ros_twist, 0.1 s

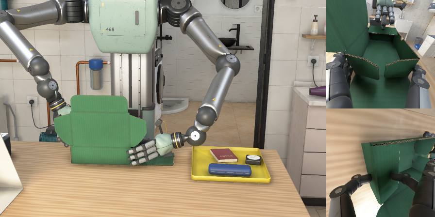R 499 -107 58, -1 47 -88, -1 88 47, 39, tips 0 -28 129, 23 101 130, 0 29 130, -23 103 129. L 502 99 37, 1 -96 -27, -100 -1 1, 126, tips 0 84 141, 23 -80 144, 0 -78 145, -23 -76 146. Base. Camera 2025 313 595, -97 -7 -25, -7 100 1

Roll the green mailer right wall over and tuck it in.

right_twist: {linear: {x: -0.005, y: 0.001, z: -0.033}, angular: {x: -0.50, y: -0.02, z: -0.03}}
right_gripper: {position: 0.039}
right_thumb: {thumb_x: 0.000, thumb_y: 0.000, thumb_z: 0.000}
right_index: {index_x: 0.000, index_y: 0.000, index_z: 0.000}
right_middle: {middle_x: 0.000, middle_y: 0.000, middle_z: 0.000}
right_ring: {ring_x: 0.000, ring_y: 0.000, ring_z: 0.000}
left_twist: {linear: {x: 0.000, y: 0.003, z: -0.001}, angular: {x: 0.00, y: 0.00, z: 0.00}}
left_gripper: {position: 0.126}
left_thumb: {thumb_x: 0.000, thumb_y: 0.000, thumb_z: 0.000}
left_index: {index_x: 0.000, index_y: 0.000, index_z: 0.000}
left_middle: {middle_x: 0.000, middle_y: 0.000, middle_z: 0.000}
left_ring: {ring_x: 0.000, ring_y: 0.000, ring_z: 0.000}
cmd_vel: {linear: {x: 0.000, y: 0.000}, angular: {z: 0.00}}
